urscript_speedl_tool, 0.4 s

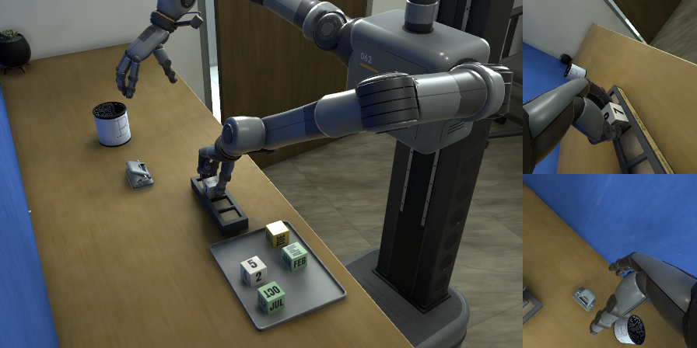R -270 574 1191, 0 100 0, -82 0 -57, 96, tips 17 -13 122, 29 106 123, 6 107 125, -18 107 121. L -123 785 1074, -24 97 -11, 44 1 -90, 34, tips 17 -20 123, 26 -71 125, 6 -71 124, -14 -43 56. Base. Camera 836, -1 57 82, 100 1 0

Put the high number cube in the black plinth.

speedl(in_tool([0.000, 0.000, 0.000, 0.00, 0.00, 0.00]), a=5) # right
rq_move(0) # right
set_thumb([0.000, 0.000, 0.000]) # right
set_index([0.000, 0.000, 0.000]) # right
set_middle([0.000, 0.000, 0.000]) # right
set_ring([0.000, 0.000, 0.000]) # right
speedl(in_tool([-0.003, -0.001, -0.007, 0.00, 0.00, 0.00]), a=5) # left
rq_move(160) # left
set_thumb([-0.009, 0.061, 0.015]) # left
set_index([0.002, -0.033, 0.007]) # left
set_middle([0.000, -0.030, 0.008]) # left
set_ring([0.000, 0.003, 0.000]) # left
set_base([0.000, 0.000, 0.000])
